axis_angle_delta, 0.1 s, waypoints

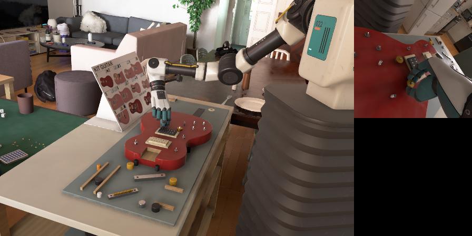R 406 -414 68, 0 0 -100, -14 99 0, 15, tips 15 32 124, 24 62 125, 6 62 125, -10 40 63, -21 40 58. Base. Camera 611 739 604, -20 -90 -40, -98 18 9

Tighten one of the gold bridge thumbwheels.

position: 0.0 0.0 0.1; rotation: 0.01 0.01 -1.00 7.5; gripper: 0.0; thumb: 0.1 1.1 -0.3; index: -0.1 -0.7 -0.2; middle: 0.0 -0.6 -0.2; ring: 0.0 0.0 -0.2; little: 0.1 0.0 -0.2
base: 0.0 0.0 -0.1
